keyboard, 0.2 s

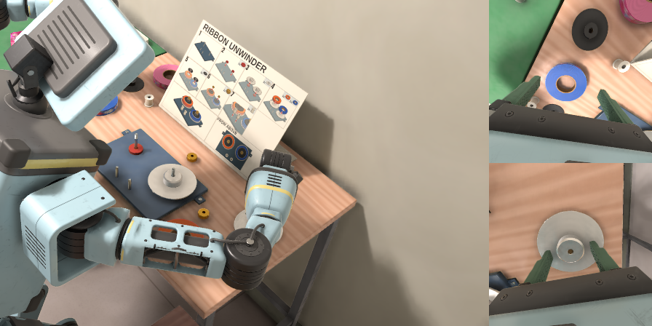R 226 1173 1012, 0 100 0, 69 0 -73, 72. L -258 1094 1482, 0 100 0, 91 0 -42, 110. Base. Camera 2054, 11 69 72, 99 -15 0

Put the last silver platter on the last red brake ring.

R> f8
